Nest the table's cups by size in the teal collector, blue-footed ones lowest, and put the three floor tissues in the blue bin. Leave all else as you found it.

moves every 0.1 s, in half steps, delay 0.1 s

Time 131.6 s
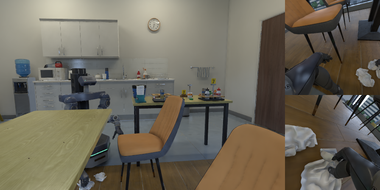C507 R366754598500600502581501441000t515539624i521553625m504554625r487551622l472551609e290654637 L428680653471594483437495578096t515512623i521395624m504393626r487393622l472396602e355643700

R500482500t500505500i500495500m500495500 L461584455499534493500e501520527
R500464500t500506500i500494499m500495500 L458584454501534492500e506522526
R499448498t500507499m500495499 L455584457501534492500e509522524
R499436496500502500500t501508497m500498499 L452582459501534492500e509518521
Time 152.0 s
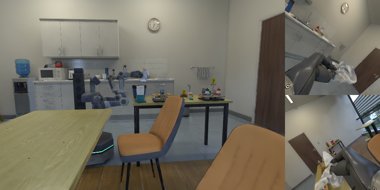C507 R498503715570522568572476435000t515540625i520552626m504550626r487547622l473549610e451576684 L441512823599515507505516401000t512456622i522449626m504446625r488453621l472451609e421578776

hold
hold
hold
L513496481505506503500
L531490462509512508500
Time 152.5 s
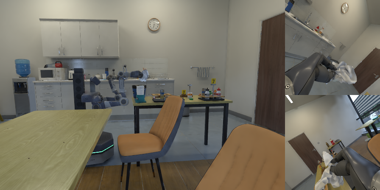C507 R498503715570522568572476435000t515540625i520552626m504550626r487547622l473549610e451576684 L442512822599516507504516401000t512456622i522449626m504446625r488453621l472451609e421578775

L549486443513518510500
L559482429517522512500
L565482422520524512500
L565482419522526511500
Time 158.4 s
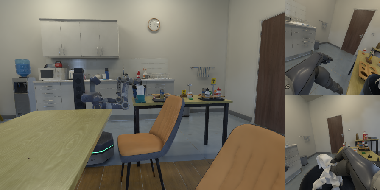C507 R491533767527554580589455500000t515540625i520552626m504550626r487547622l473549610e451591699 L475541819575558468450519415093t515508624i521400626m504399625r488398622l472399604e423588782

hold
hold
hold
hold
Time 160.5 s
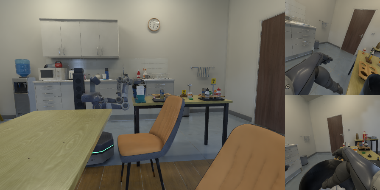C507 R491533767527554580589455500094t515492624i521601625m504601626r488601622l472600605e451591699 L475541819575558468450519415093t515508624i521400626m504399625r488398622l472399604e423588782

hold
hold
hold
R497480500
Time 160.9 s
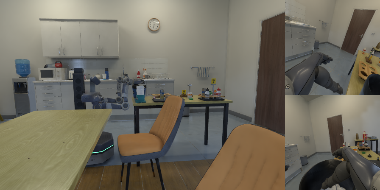C507 R491533767527554580589455500094t515492624i521601625m504601625r487602621l472601604e451591699 L475541819575558468450519415093t515508624i521400626m504399625r488398622l472399604e423588782

R497458500
R491444495502500499500
R483440488505500496500
R466440474508502494500
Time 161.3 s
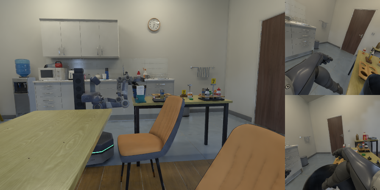C507 R489522766527553581589454500094t515492624i521601625m504601625r487602621l472601604e450582700 L475541819575558468450519415093t515508624i521400626m504399625r488398622l472399604e423588782

R450444461511502491500
R444450453513500494500
R445458454514500501500e499478483
R457466463511500504500
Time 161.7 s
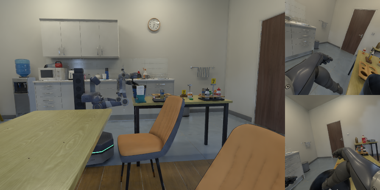C507 R478511757529544585588452495094t515492624i521601625m504601625r487602621l472601604e450577698 L475541819575558468450519415093t515508624i521400626m504399625r488398622l472399604e423588782

R471476474508500504500
R487486487505500503500
R496496495
hold
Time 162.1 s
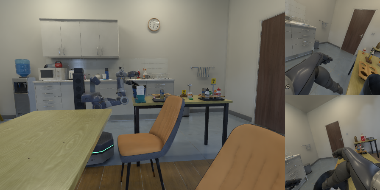C507 R475508753528541587589454493094t515492624i521601625m504601625r487602621l472601604e450575697 L475541819575558468450519415093t515508624i521400626m504399625r488398622l472399604e423588782

hold
hold
hold
hold
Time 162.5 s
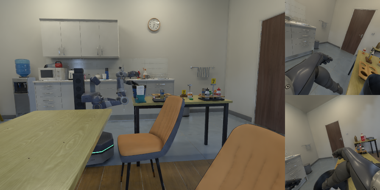C507 R475508753528541587589454493094t515492624i521601625m504601625r487602621l472601604e450575697 L475541819575558468450519415093t515508624i521400626m504399625r488398622l472399604e423588782

hold
hold
hold
hold
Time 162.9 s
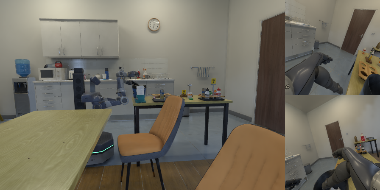C507 R475508753528541587589454493094t515492624i521601625m504601625r487602621l472601604e450575697 L475541819575558468450519415093t515508624i521400626m504399625r488398622l472399604e423588782

done
